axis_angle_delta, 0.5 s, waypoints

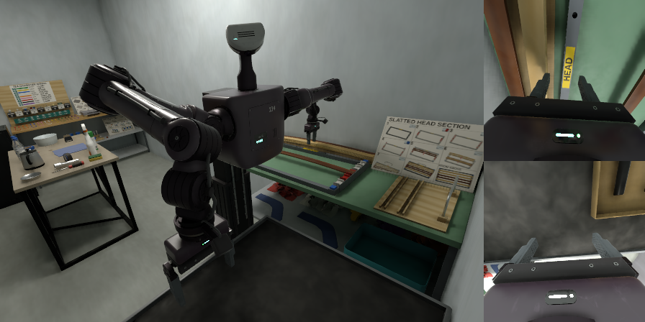R 387 -475 1043, 0 0 -100, 0 -100 0, 110. L -101 700 882, 0 -1 -100, 1 -100 1, 57. Base. Camera 708 -633 1441, -69 60 -40, 68 72 -9

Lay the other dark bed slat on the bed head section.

right position: 0.0 0.0 0.0; rotation: 0.22 -0.97 -0.03 0.1
left position: -0.1 12.0 -0.6; rotation: 0.75 0.15 0.64 0.8
base: 0.0 0.0 0.0
